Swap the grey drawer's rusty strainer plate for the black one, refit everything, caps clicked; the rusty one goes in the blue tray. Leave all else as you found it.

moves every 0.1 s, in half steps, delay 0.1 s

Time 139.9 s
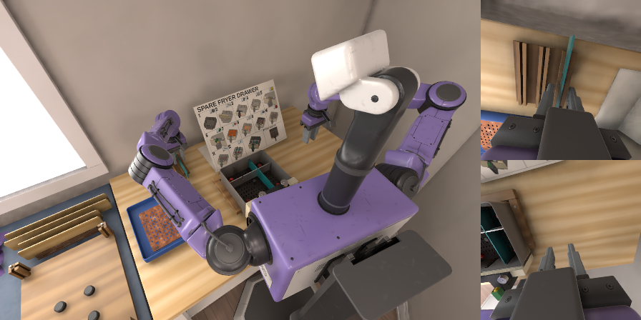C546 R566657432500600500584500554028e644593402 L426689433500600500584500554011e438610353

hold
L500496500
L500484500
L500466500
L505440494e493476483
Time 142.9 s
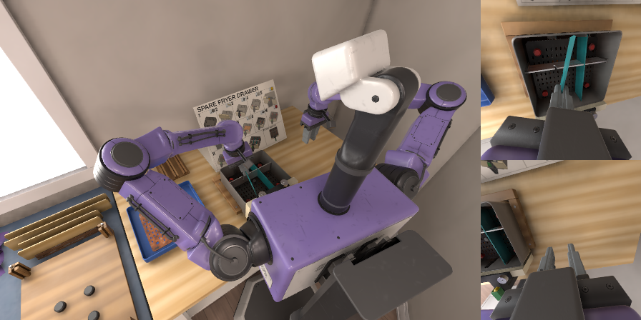C546 R566657432500600500584500554028e644593402 L501667396526596508591473531002e436586331

hold
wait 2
L501510498502496501500
L501522498502490501500
L501524498500482500500
L501520498501474498500
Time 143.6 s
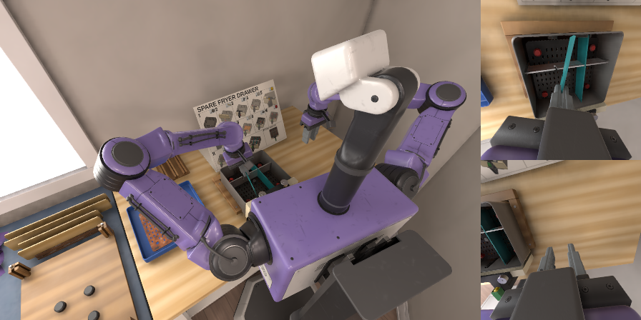C546 R566657432500600500584500554028e644593402 L501669396525596510590473534002e437585332

L502514496501468498500
L503514495500468500500e513484498
L502514496500478500500
L501514498500488500500
L497512496
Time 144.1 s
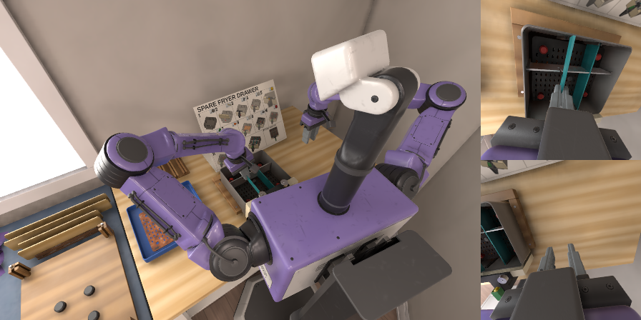C546 R566657432500600500584500554028e644593402 L502673396523596515581472551002e439582331

L497508496499500502500
L499504497491500513500
L504504500482502526500
L508504502477500535500
L508504502477500535500
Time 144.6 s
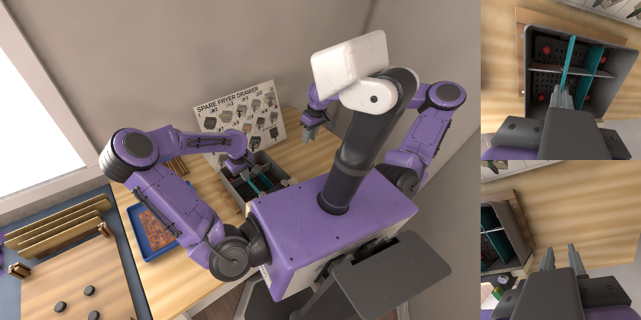C546 R566657432500600501584500554028e644593402 L502674396514599509583483554002e447578338

L506502501484500526500
hold
hold
hold
hold
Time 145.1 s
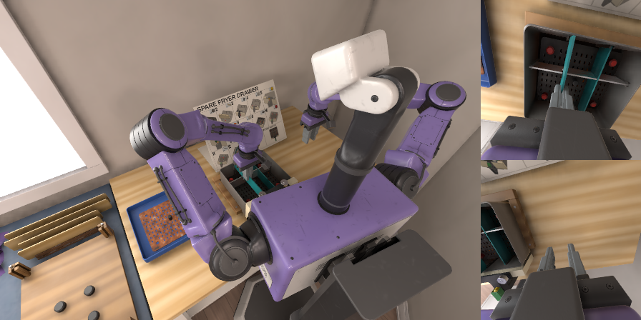C546 R566657432500600500584500554028e644593402 L503675396500600500584500555002e455576343

Le492506503
L499504497
L499510497
L499514497
L501514498
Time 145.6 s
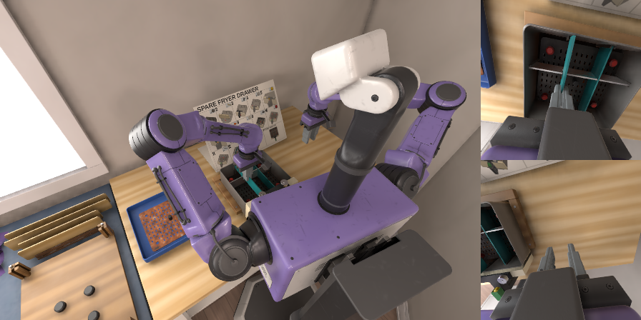C546 R566657432500600500584500554028e644593402 L503676396500600500584500555002e454577344

L501514498
L499514497
L499514497
L499514497
L499514497
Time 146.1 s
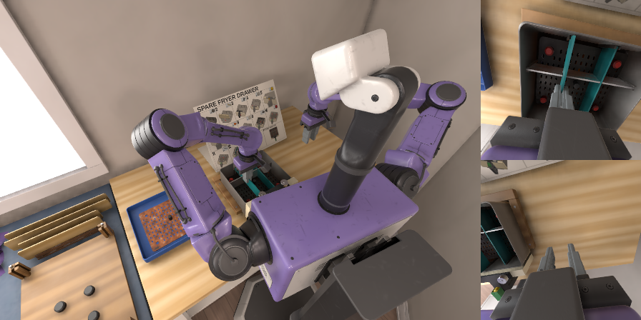C546 R566657432500600500584500554028e644593402 L503679396500600500584500555002e455578345

L499514497
L499514497
L499514497
L499514497
L499514497
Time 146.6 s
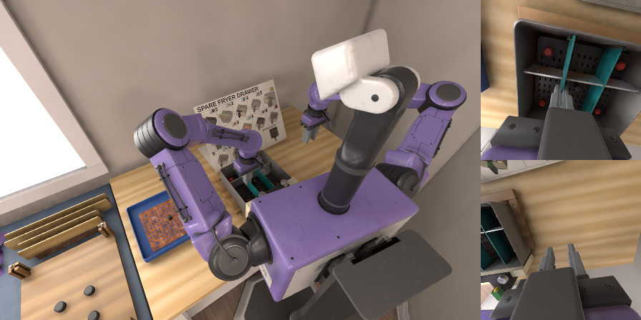C546 R566657432500600500584500554028e644593402 L503682396500600500584500555002e455578347

L499514497
L499514497
L501512498
hold
hold
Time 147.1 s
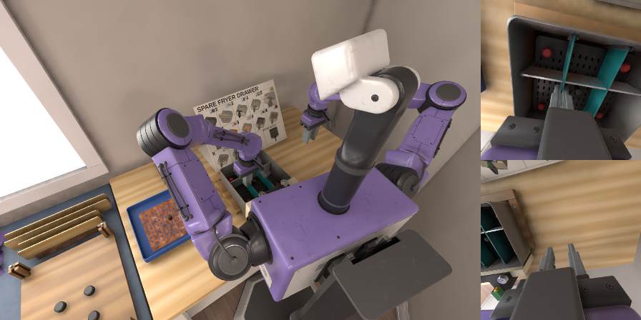C546 R566657432500600500584500554028e644593402 L503685396500600500584500555002e456579348

hold
L499500497500500500526
hold
hold
L500500500
L500494500
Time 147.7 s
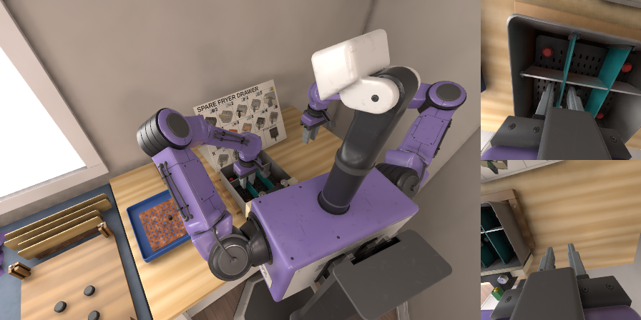C546 R566657432500600500584500554028e644593402 L502685396500600500584500555028e456579348

L500478500e492498489
L498454499
L489426494
L474408484
L453408469e456476416
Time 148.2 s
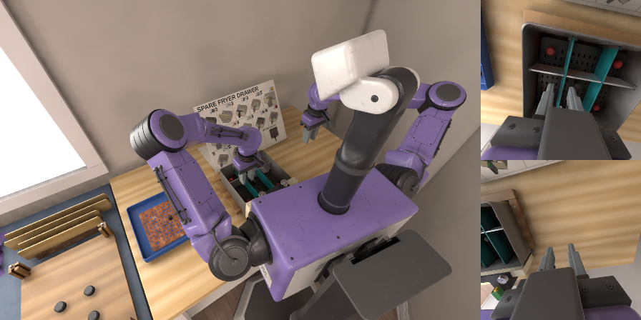C546 R566657432500600500584500554028e644593402 L501674395500600500584500555028e453575341

L433418456e442486404
L418432446e436498394
L407444440e439508389
L402456437e440522387
L403464435e432548389
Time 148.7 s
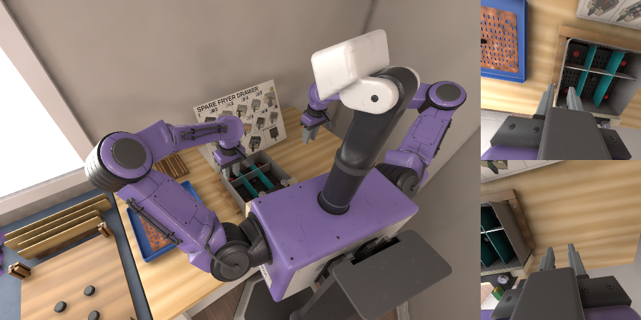C546 R566657432500600500584500554028e644593402 L483659384500600501584499555028e440575317

L401472434e420580395
L399482434e417612400
L398492435e425632406
L406502442e443634420
L430514457e464610445
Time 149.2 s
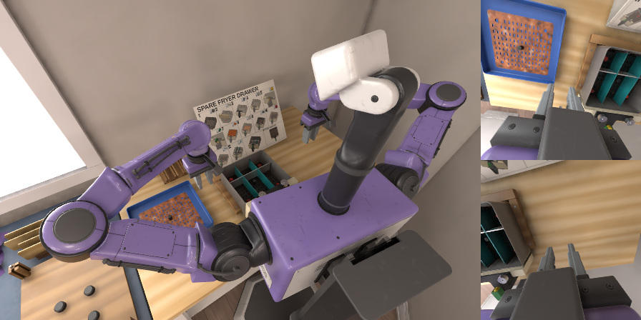C546 R566657432500600500584500554028e644593402 L462654370501600501584499554028e423599295

L456518472e480576469
L479516484
hold
hold
hold
